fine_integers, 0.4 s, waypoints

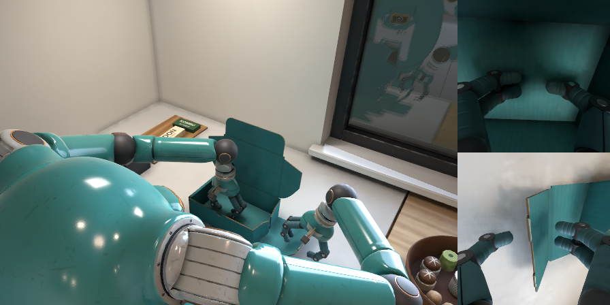R 458 -229 29, 1 37 -93, 7 93 37, 55, tips 0 -36 134, 12 36 136, -12 36 136. L 488 36 2, 0 0 -100, 6 100 0, 30, tips 0 24 130, 12 -23 130, -12 -23 131. Base. Camera -271 -451 847, 70 44 -56, 53 -85 1
45805,-22864,2905,-1102,-30817,-5852,5536,0,-3643,13389,1152,3589,13591,-1151,3616,13600,48828,3553,225,889,31393,-14,3037,0,2423,12958,1151,-2326,13050,-1151,-2320,13053,0,0,0

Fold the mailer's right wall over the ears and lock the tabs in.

45361,-18414,3905,-727,-30502,-9684,6699,0,-4304,14419,1151,4331,14515,-1152,4332,14541,48697,3667,-679,846,31461,122,4121,0,2714,13148,1152,-3209,13453,-1152,-3106,13453,20,-67,-2
